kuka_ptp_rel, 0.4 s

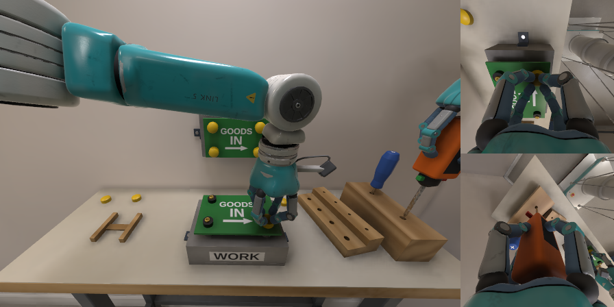R joints 73 84 -76 109 -83 80 130, 418 -390 234, -1 1 -100, 1 100 1, 34, tips 0 -22 122, 24 0 122, 0 26 122, -24 0 122. L joints 79 5 -80 75 -103 81 -51, 390 -75 110, 1 0 -100, -71 -70 0, 13, tips 0 12 121, 14 0 121, 0 -14 121, -15 0 121. Torso joints 571. Base. Head 0 25. Camera 167 1 348, 91 0 -42, 0 -100 0

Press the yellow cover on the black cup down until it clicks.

R: PTP_REL {A1 -1.10, A2 -0.83, A3 -0.65, A4 0.13, A5 -1.71, A6 -1.14, A7 0.77}
R: GRIP(19.8)
L: PTP_REL {A1 2.29, A2 1.60, A3 1.83, A4 2.95, A5 1.80, A6 2.24, A7 1.32}
L: GRIP(30.4)
L: SET_thumb({thumb_x 0.0, thumb_y 7.2, thumb_z 1.7})
L: SET_index({index_x 11.3, index_y 0.0, index_z 3.1})
L: SET_middle({middle_x 0.0, middle_y -9.6, middle_z 2.2})
L: SET_ring({ring_x -11.6, ring_y 0.0, ring_z 3.1})
